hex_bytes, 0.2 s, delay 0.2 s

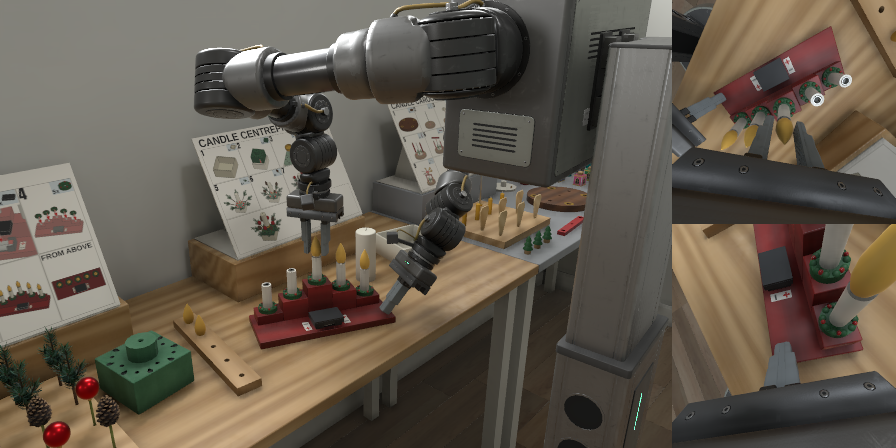R 101 620 1105, -58 78 -21, -33 0 94, 0. L -50 487 1126, 0 100 0, -94 0 35, 29. Base. Camera 1432, -1 36 93, 100 2 0

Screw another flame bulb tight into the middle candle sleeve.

800800800800800800FFB8008007FB81480065FFFF800800800
